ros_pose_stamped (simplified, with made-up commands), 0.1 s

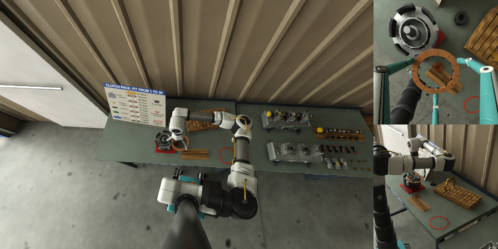R 328 118 160, -1 -1 -100, 37 -93 1, 126, tips 0 -69 200, 60 34 200, -60 35 200. Base. Camera 39 7 1114, 42 9 -91, 20 -98 0
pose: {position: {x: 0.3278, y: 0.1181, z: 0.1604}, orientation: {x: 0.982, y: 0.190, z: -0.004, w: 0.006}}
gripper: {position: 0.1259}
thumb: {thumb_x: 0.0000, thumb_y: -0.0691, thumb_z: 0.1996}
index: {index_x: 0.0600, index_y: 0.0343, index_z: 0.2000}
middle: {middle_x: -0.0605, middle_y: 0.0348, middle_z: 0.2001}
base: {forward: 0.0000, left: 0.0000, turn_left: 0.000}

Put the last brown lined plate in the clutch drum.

pose: {position: {x: 0.3349, y: 0.1935, z: 0.1837}, orientation: {x: 0.992, y: 0.128, z: 0.000, w: 0.001}}
gripper: {position: 0.1110}
thumb: {thumb_x: 0.0000, thumb_y: -0.0630, thumb_z: 0.2000}
index: {index_x: 0.0514, index_y: 0.0290, index_z: 0.2008}
middle: {middle_x: -0.0510, middle_y: 0.0293, middle_z: 0.2009}
base: {forward: 0.0001, left: 0.0001, turn_left: 0.000}
